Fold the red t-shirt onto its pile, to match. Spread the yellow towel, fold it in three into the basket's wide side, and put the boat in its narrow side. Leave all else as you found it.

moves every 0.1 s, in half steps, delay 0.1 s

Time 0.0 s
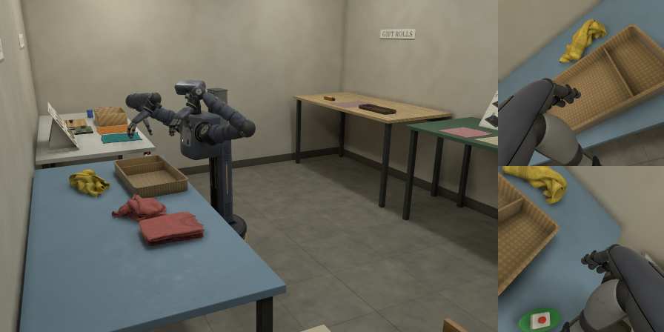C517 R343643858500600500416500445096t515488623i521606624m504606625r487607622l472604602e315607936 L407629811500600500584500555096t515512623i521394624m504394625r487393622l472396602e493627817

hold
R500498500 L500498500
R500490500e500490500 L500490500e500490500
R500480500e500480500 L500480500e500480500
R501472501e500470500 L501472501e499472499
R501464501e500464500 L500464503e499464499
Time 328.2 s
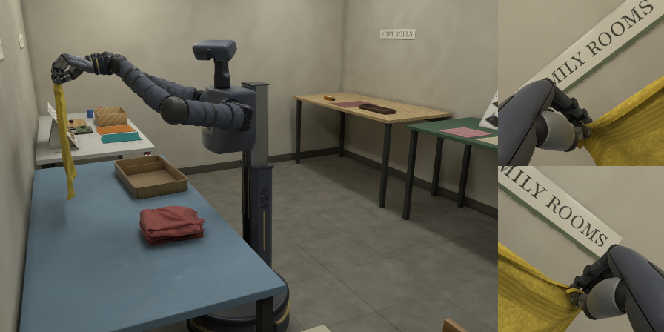C517 R300544700435566462443425467000t514538624i522551626m503549626r488547622l472548609e362561799 L324544647429566476563575521000t514460624i522447626m505447626r488453622l473451609e434569621

R493500436 L495500435
R493500436 L495500435
R495500437 L493500436
R495498437 L495498437
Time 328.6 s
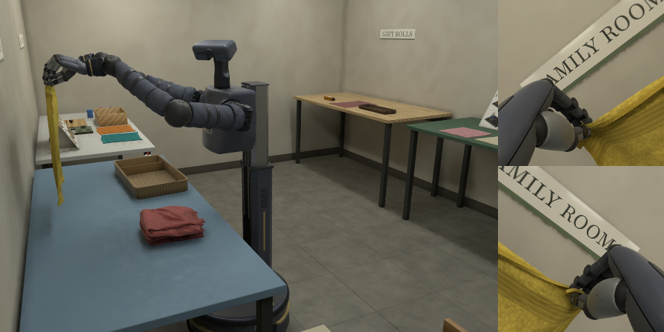C517 R299544686435566462443425467000t514538624i522551626m503549626r488547622l472548609e361560785 L323544632429566476563575521000t514460624i522447626m505447626r488453622l473451609e437570618

R494498440e507488439 L496498439
R498498462e506492462 L499498460
R501498489 L501498486
hold
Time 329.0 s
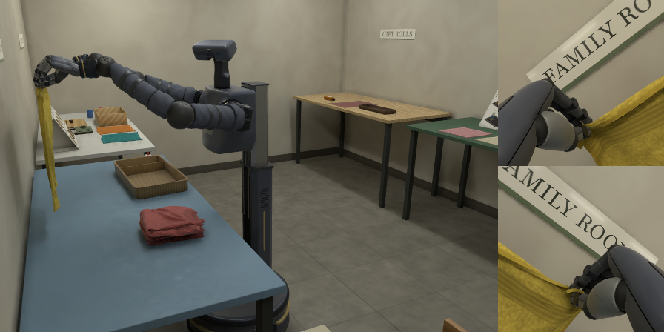C517 R298544675435566462443425467000t514538624i522551626m503549626r488547622l472548609e362558776 L322544621429566476563575521000t514460624i522447626m505447626r488453622l473451609e439571617

hold
hold
hold
hold
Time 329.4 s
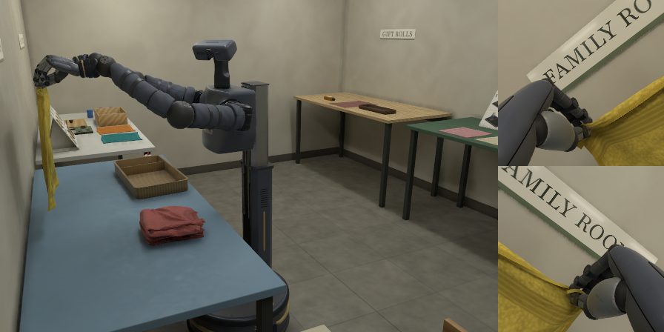C517 R298544676435566462443425467000t514538624i522551626m503549626r488547622l472548609e362559776 L322544622429566476563575521000t514460624i522447626m505447626r488453622l473451609e438571617

hold
hold
hold
hold
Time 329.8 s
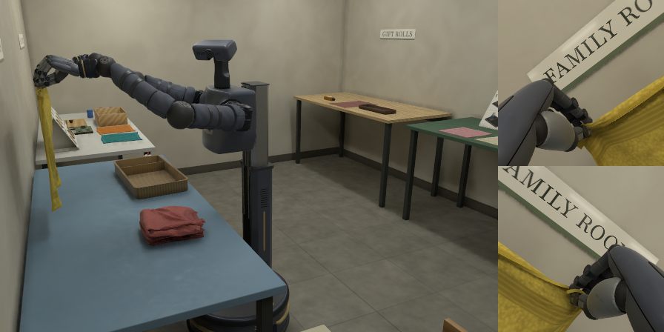C517 R298544676435566462443425467000t514538624i522551626m503549626r488547622l472548609e362559776 L322544622429566476563575521000t514460624i522447626m505447626r488453622l473451609e438571617

hold
hold
hold
hold
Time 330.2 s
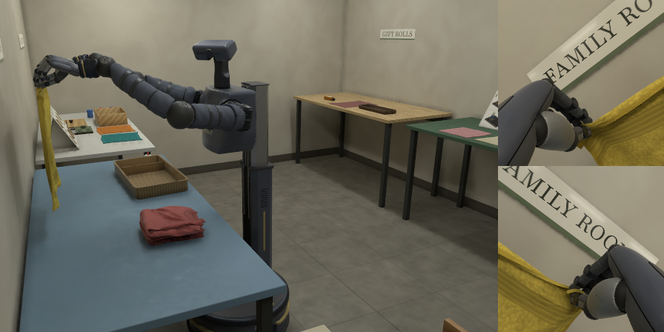C517 R298544676435566462443425467000t514538624i522551626m503549626r488547622l472548609e362559776 L322544622429566476563575521000t514460624i522447626m505447626r488453622l473451609e438571617

hold
hold
hold
hold
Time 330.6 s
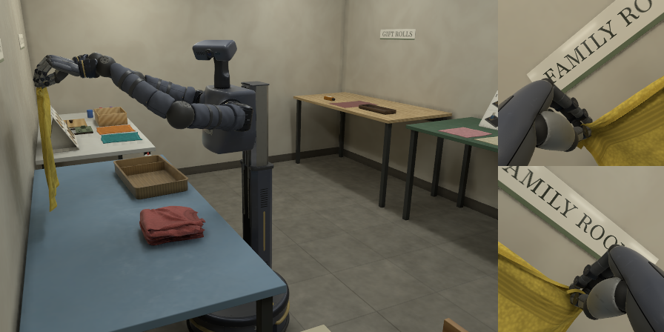C517 R298544676435566462443425467000t514538624i522551626m503549626r488547622l472548609e362559776 L322544622429566476563575521000t514460624i522447626m505447626r488453622l473451609e438571617

hold
hold
hold
hold
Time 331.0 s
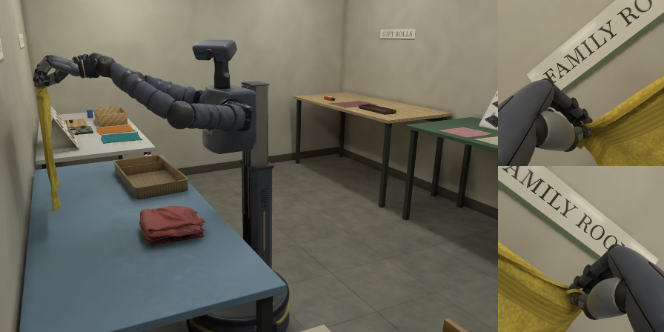C517 R298544676435566462443425467000t514538624i522551626m503549626r488547622l472548609e362559776 L322544622429566476563575521000t514460624i522447626m505447626r488453622l473451609e438571617

hold
hold
hold
hold
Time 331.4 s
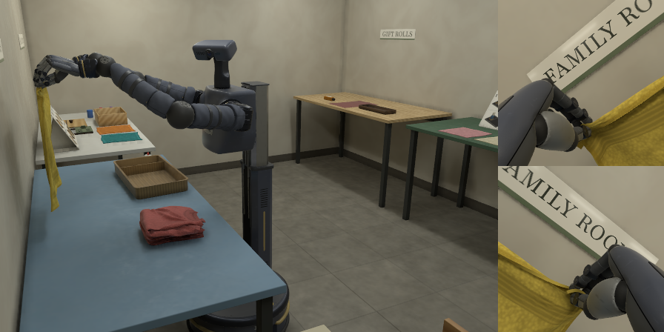C517 R298544676435566462443425467000t514538624i522551626m503549626r488547622l472548609e362559776 L322544622429566476563575521000t514460624i522447626m505447626r488453622l473451609e438571617

hold
hold
hold
hold
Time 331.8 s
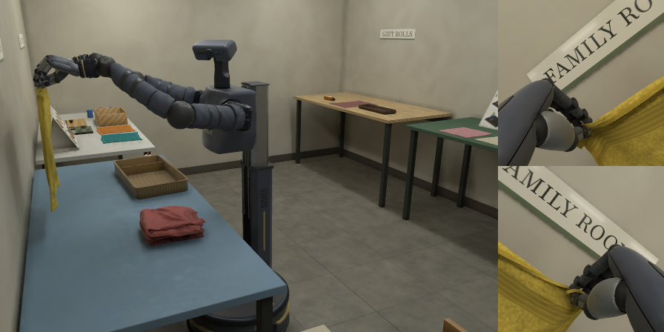C517 R298544676435566462443425467000t514538624i522551626m503549626r488547622l472548609e362559776 L322544622429566476563575521000t514460624i522447626m505447626r488453622l473451609e438571617

hold
hold
hold
hold
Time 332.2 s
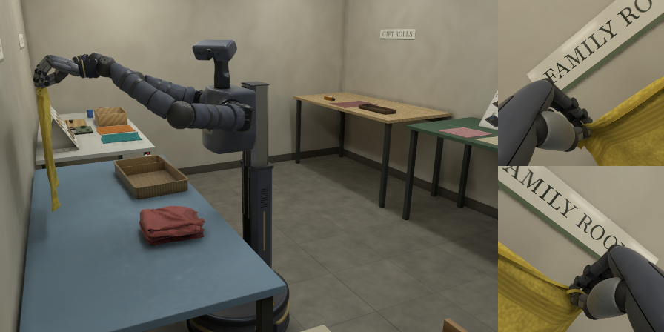C517 R298544676435566462443425467000t514538624i522551626m503549626r488547622l472548609e362559776 L322544622429566476563575521000t514460624i522447626m505447626r488453622l473451609e438571617

hold
hold
hold
hold
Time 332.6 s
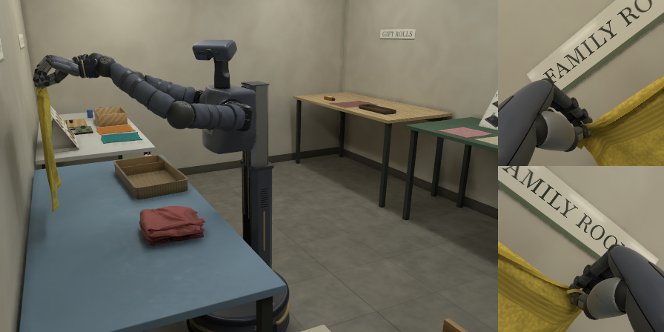C517 R298544676435566462443425467000t514538624i522551626m503549626r488547622l472548609e362559776 L322544622429566476563575521000t514460624i522447626m505447626r488453622l473451609e438571617

hold
hold
hold
hold
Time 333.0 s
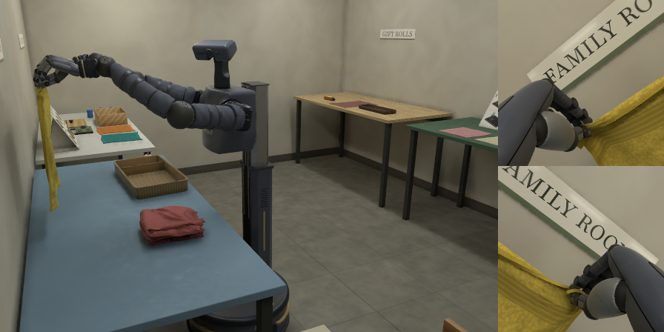C517 R298544676435566462443425467000t514538624i522551626m503549626r488547622l472548609e362559776 L322544622429566476563575521000t514460624i522447626m505447626r488453622l473451609e438571617

hold
hold
hold
R490520495 L490520495
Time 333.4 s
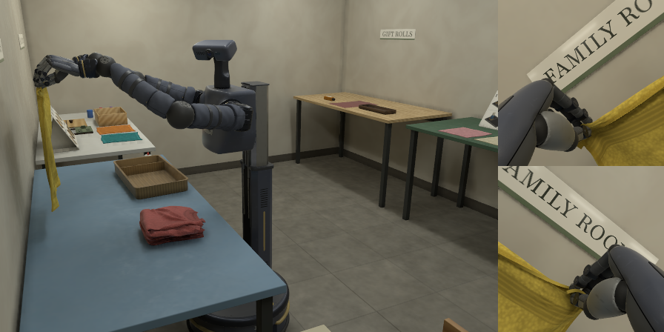C517 R298544676435566462443425467000t514538624i522551626m503549626r488547622l472548609e362559776 L322544622429566476563575521000t514460624i522447626m505447626r488453622l473451609e438571617

R481540491 L481542491
R474552489 L475552487499498501500
R474552489 L475550485
R476548489 L477548486e497518500
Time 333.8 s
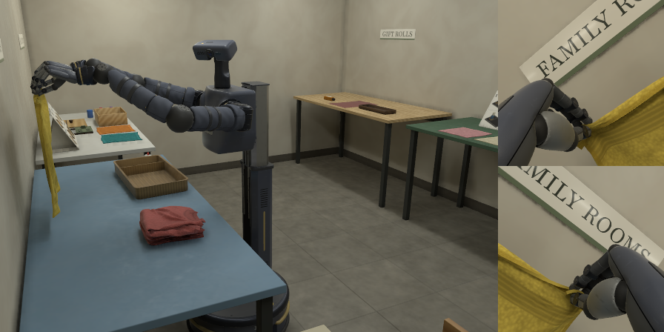C517 R293553674435566462443425467000t514538624i522551626m503549626r488547622l472548609e360564775 L318552620429566475562575521000t514460624i522447626m505447626r488453622l473451609e437577617

R482546492 L482546489
R493544498e494520500 L496544496
R507542505e494518511 L508542503
R512540508e494518517 L515540505
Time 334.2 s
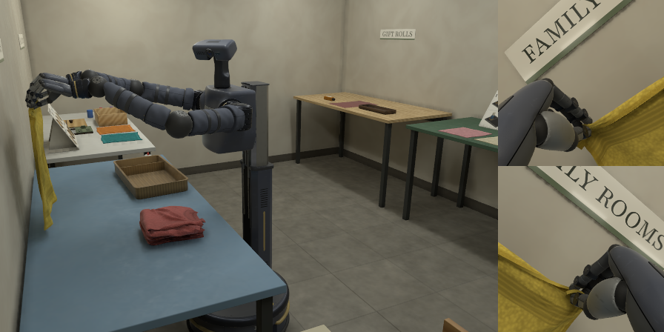C517 R291563672435566462443425467000t514538624i522551626m503549626r488547622l472548609e359569775 L315563618429566475562575521000t514460624i522447626m505447626r488453622l473451609e438581616

R517540509 L518540508
R526540514500500497500 L528538513501500499500
R537536517502502496500 L537536517502500496500
R543534520503502497500 L543534518502500496500
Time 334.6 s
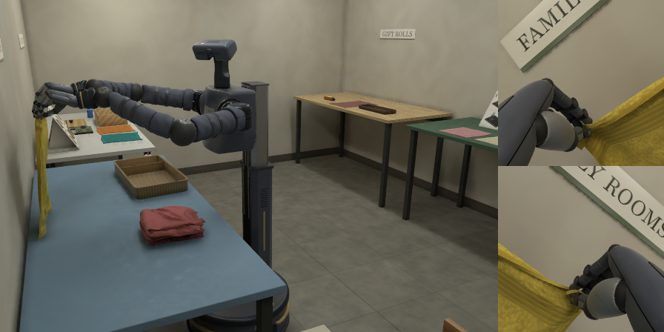C517 R295572674435566462442425467000t514538624i522551626m503549626r488547622l472548609e358574780 L320572620429566476563575521000t514460624i522447626m505447626r488453622l473451609e442587613

R544534519503500497500 L544534519502500496500
R543534520503500494500e499506528 L542536519502500496500
R543536520503500494500 L542536519502500496500
R546542521505498493500 L546544521502502493500e536512483
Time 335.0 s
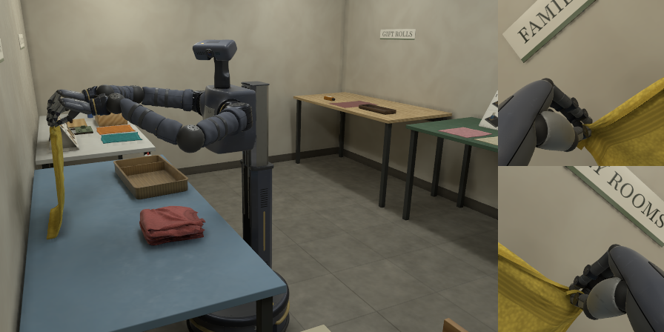C517 R305579679437569464440427466000t514538624i522551626m503549626r488547622l472548609e357576786 L329580625431568476565573522000t514460624i522447626m505447626r488453622l473451609e449592609

R548550524506498492500 L550550522502502490500e535508485
R551552524506498492500 L551552524503502489500
R551552524506500492500 L551552524505502490500
R550552522505500490500e500510521 L550552522505500490500
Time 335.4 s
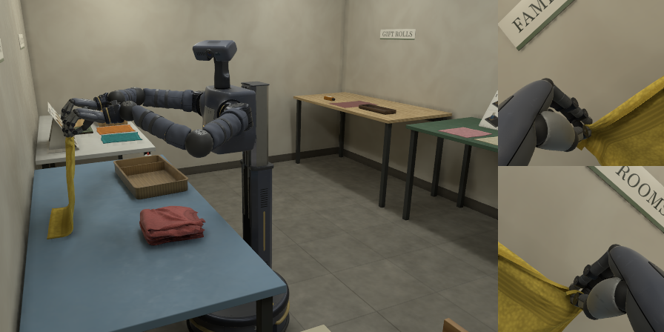C517 R316591684442574466437432463000t514538624i522551626m503549626r488547622l472548609e357581791 L340591630435573478570568523000t514460624i522448626m505447626r488453622l473451609e457595606

R550552522505498490500 L550552522503500489500
R550552522506498492500 L550552522502502490500
R551554524506500492500 L551554524502502490500
R553558522506498489500 L553558522505502487500
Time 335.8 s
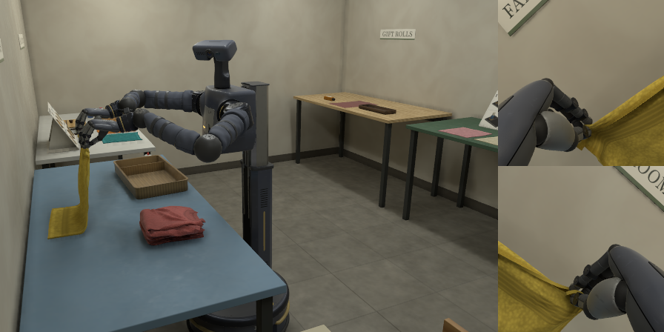C517 R327602689447578468433438460000t514538624i522551626m503549626r488547622l472548609e357584795 L352603635440578480574563524000t514460624i522448626m505447626r488453622l473451609e465598604

R554562524509498486500e502514514 L554562524505502485500e530502494
R554562527511498485500 L553564525504502483500e531504493
R555562525509498486500 L554562524504502483500
R554564524509498486500 L555564525506502483500
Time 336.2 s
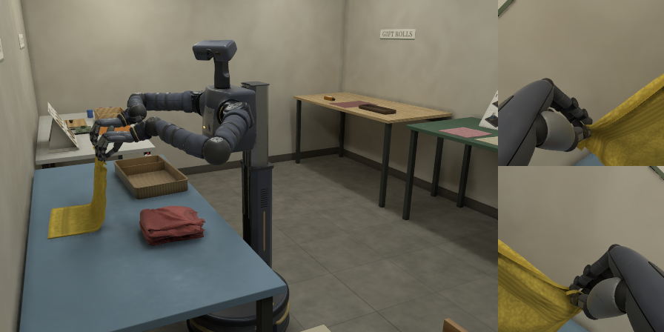C517 R340616694455585472428447456000t514538624i522551626m503549626r488547622l472548609e358588798 L364617640449585484581553524000t514460624i522448626m505447626r488453622l473451609e472600603

R554564524511498485500 L554562524506502483500
R554562524511498485500 L553562525504502483500
R553562525509498486500e503520503 L553562525504502483500
R548556524509498483500 L548556524507502480500
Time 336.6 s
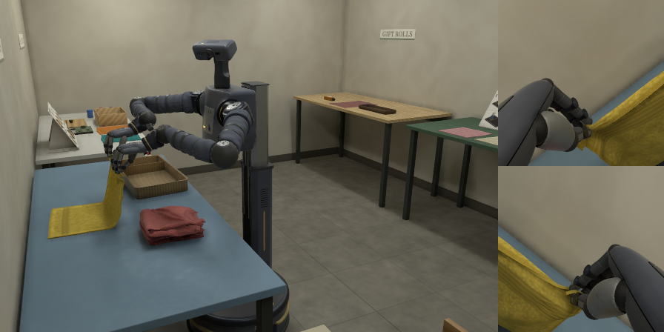C517 R352631700465591477423458451000t514538624i522551626m503549626r488547622l472548609e358594799 L376631646460591488587542525000t514460625i522448626m505447626r488453622l473451609e477603603

R544546519512496481500 L544548519507502478500
R540544518515496481500 L540544518505504476500
R540544518515496481500 L539544519507504478500
R542544519514498479500 L539544519507504478500e504498499
